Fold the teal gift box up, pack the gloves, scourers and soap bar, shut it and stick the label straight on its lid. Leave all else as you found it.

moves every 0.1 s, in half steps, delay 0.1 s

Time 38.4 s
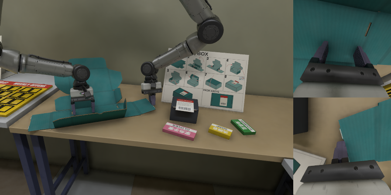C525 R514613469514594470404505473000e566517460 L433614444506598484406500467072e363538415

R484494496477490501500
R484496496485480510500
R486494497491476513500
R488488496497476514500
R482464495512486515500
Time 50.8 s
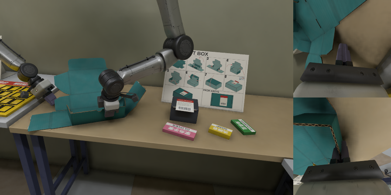C525 R465607428487594532534535413003e535537456 L396611459564576492429563531000e317511461

L517496502504492493500e506504506
L507490488501494498500e480510410
L491488479498496504500e471506383
L489486487498496504500
L496488491501494503500
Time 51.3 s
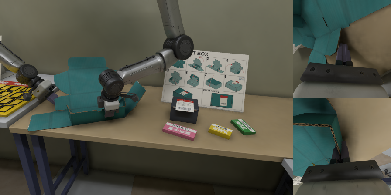C525 R465607428487594532534535413003e535537456 L398609457567574497430565529000e316512452

L502488488501494503500
L504488484499494502500
L506488485499494502500
L516484479500490504500
L526480473501486507500e514508413
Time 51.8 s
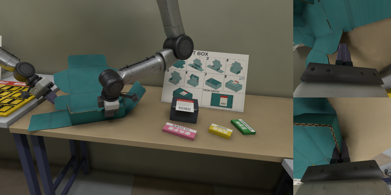C525 R465607428487594532534535413003e535537456 L399606454566575500427564525000e314512438

L535478469502484510500e523510406
L543478478509482518500e542516391
L549480481514478525500e565522374
L555486491512478529500e585530382
L563494501506482531500
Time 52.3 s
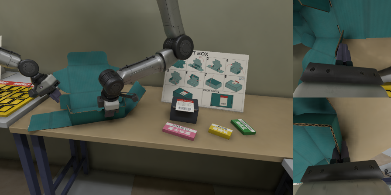C525 R465607428487594532534535413003e535537456 L408601448554583514416552516000e323515411

L562504515500486525500
L551512520494486515500
L539518525490488506500
L535520528489488503500
L524496510488486505500
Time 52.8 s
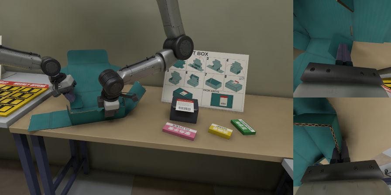C525 R465607428487594532534535413003e535537456 L421602451536592518407536503000e344525399

L506456476485486510500
L489430449485486515500
L476426442484484517500
L456444443486484518500
L431474447489486517500e460452465
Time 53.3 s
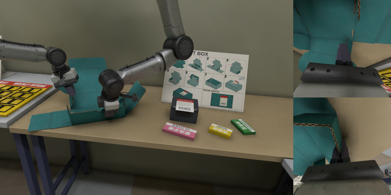C525 R465607428487594532534535413003e535537456 L422591445524596510404526486000e349522391

L413494450492486516500e441448480
L409502450493486514500e433446490
L413510450493484512500e443448488
L417522452493482512500
L421538452494482511500
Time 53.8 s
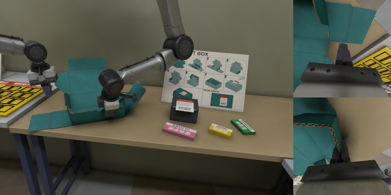C525 R465607428487594532534535413003e535537456 L401589431510599505405511472000e336509385

L426550452494480511500
L435560456495480509500
L443566463496482507500
L459570474497488505500
L480572487498494504500
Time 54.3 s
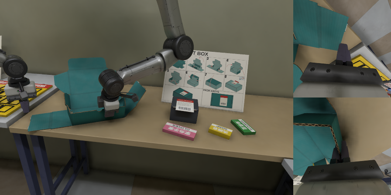C525 R465607428487594532534535413003e535537456 L383602419501600501411502455000e332503381

L496562498
L502540501e514524512
L500518500
L497506501
hold
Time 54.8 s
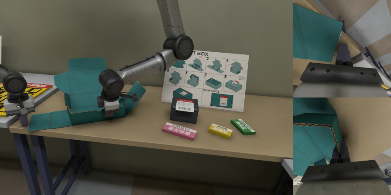C525 R465607428487594532534535413003e535537456 L380615417500600500412500453000e337509383

L498502499500500500500
hold
L502502501
L510502503
L517502507
L522500509
L519498508495500497500
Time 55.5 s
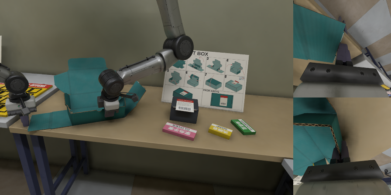C525 R465607428487594532534535413003e535537456 L382615418500600500412500453000e338509383

L515494506484500492500
L515492506477500488500
L514490503473498486500
L515490501469498486500
L514490503469498486500
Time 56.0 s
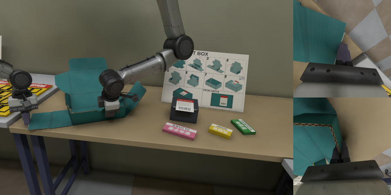C525 R465607428487594532534535413003e536537456 L383614418505598482412497453000e334512389

L514490503470498484500
L512490502472498485500
L514492503476504485500
L514494503488516485500
L512494504498524483500
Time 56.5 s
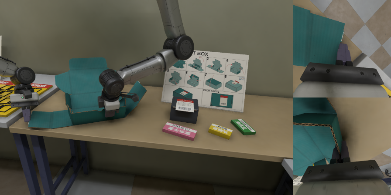C525 R465607428488594532534535413003e536537456 L383612418515590459410495458000e331515398

L510494503504526484500
L510480503511518492500
L520452506523508503500
L531432510531500510500
L538428513535496512500
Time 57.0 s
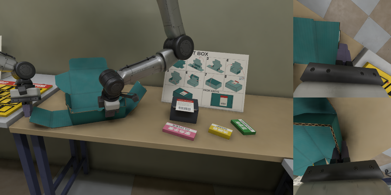C525 R465607429487594532534534413003e536537456 L386605419512594467404502472000e327513399

L544432519535494512500
L551438523530494511500e530496461
L559446525524494510500
L563452526520492509500
L567460527515492506500
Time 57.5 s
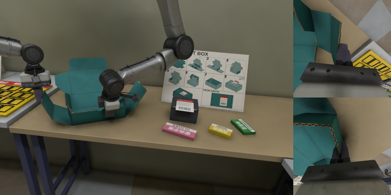C525 R465607428487594532534534413003e536537456 L400588426502600495406500466000e336511386

L570468526512496504500
L574476528505498503500
L574484528
L575494529e574544510
L575504529e574544519
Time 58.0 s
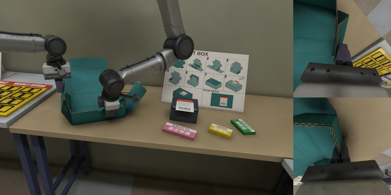C525 R465607428487594532534535413003e535537456 L417582432500600500407500464000e352518384

L559508522
L528506510
L504502502
hold
hold
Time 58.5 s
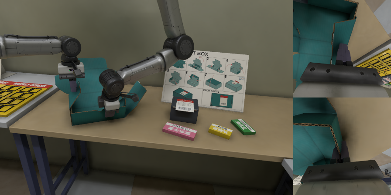C525 R465607428487594532534535413003e535537456 L427583436500600500407500464000e363525387

hold
L504478505500516500530
L511458510500534500540
L509456518501556498540
L497470523500570500540
L482488526500576500540e455526573
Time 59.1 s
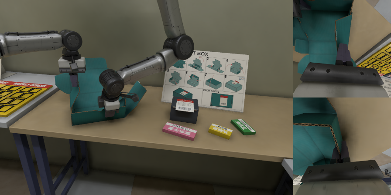C525 R465607428487594532534535413003e535537456 L429577438500600500401500486000e362527391

R499506502496498498500 L473506529500578500540
R498506504487500495500 L467518528500578500540
R497506505476500490500 L466528525500578500539
R499506506468502488500 L465544524500578500500
R499506506468502488500 L460556524500578500500
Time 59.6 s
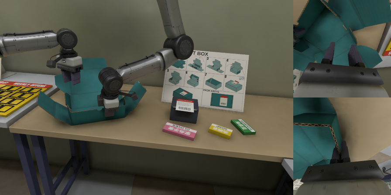C525 R465607429490597524535526410003e536537458 L422579445500600500416500554044e348531410

R498506508468502488500 L458564523500576500500
R498506508470500489500 L462564521500572500500
R499508506481500492500 L476540512498546499500
L491514504
L501500498500502500500
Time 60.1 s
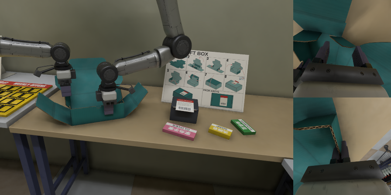C525 R464606431500600499536499407003e535537464 L413593451500600500464500593065e337529426

hold
L500500500
hold
L500508500
L502516496
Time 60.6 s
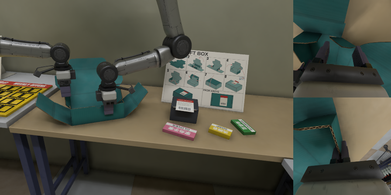C525 R464606431500600499536499407003e535537464 L413593450500600500465500594065e337529426

L504516488
L506510480
L510502473
L513496466e507502488
L517498464e511504488
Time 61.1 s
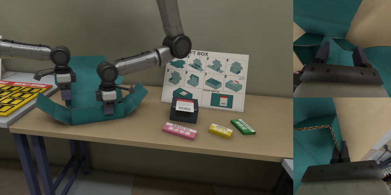C525 R464606431500600499536499407003e535537464 L415595446500600501464499593066e338530424

L521502468e515506488
L526506468
L527510471
L522514471
L516516474
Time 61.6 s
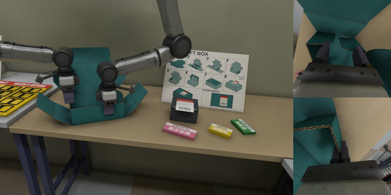C525 R464606431500600499536499407003e535537464 L421595438500600501464499593065e343531420

L511518479
L507520486
hold
hold
R502504501498500499527
R502500501
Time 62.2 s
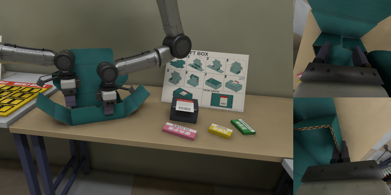C525 R464606431500600499536499407003e535537464 L423597435500600501464499593063e345532418

R503498499
R503492499
R501460498e505496507
R506430501500504500511e516492508
R528426519501524498500e544480503
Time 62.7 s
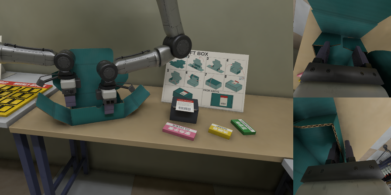C525 R464603431500600498536498407023e536536465 L423597435500600500464500593064e345532418

R554442540501546498500e572466497
R574460553500564500500e591452494
R584472560500574500500e597442492
R586478564501576498500e595434491
R586482564503576499500e585430493
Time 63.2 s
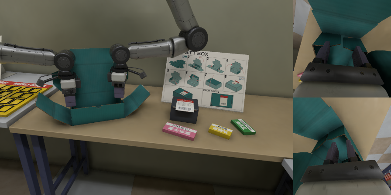C525 R477589442500600498493498400025e554526465 L423597435500600500464500593064e345532418

R587486562503578499500
R587492562501578498500
R584496560500576500500
R583502557502574501500
R579516551501570498500
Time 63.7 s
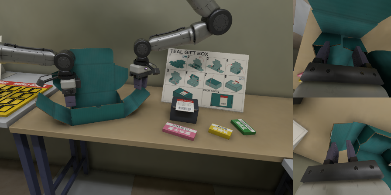C525 R499586459500600499430499429025e575507463 L423597435500600500464500593064e345532418

R569534545501560498500
R540560528500536500500
R516574508e481528501
R501552498500502500500 L500516496
R501518498
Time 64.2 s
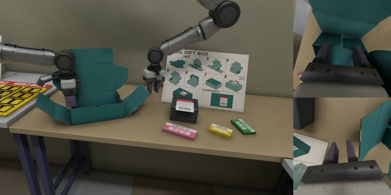C525 R513597468500600500407500464025e578502462 L423597435500600500464500593064e345532418

hold
R501500498
R499498497500500500515
R489492494
R474482489
R458472485500498500500
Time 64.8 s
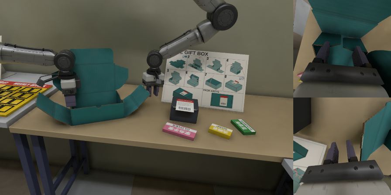C525 R512599468500600500406500465025e577504462 L423597435500600500464500593064e345532418

R448466479500498500528
R442466476
R441468475500500500529
R442468476
R442468476
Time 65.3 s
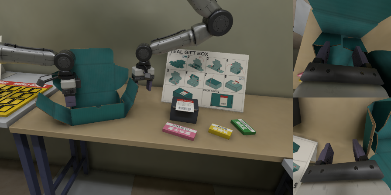C525 R498591463500600500407500464059e572511460 L423597435500600500464500593063e345532418

R441474475e461540493
R439484474e454544494
R436498475
R437510474
R442526476
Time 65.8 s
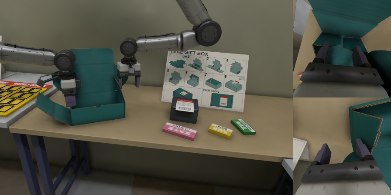C525 R482585457500600500407500464070e562522457 L423597435500600500465500593063e345532418

R449538477
R457544482
R467544485
R484546492
R497548496500500500491e485508503
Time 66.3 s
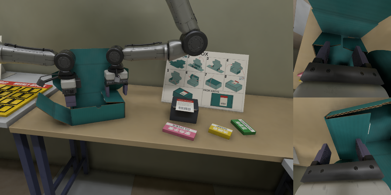C525 R469595452500600500407500464070e549531453 L423597435500600500465500594063e345532418

R507548499e492504507
R511546501500500500480
R512542502501500498500
R516536504501500494479
R520522506506500485500
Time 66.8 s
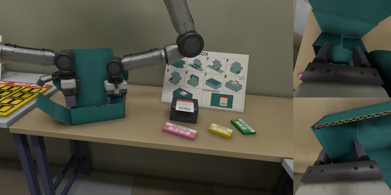C525 R469607452500600500407500464054e546532453 L423597435500600500465500594063e345532418

R520510506509500478489
R518502505509500478500
R516500504506500480491
R516500504506500485500
R520502504506500485490
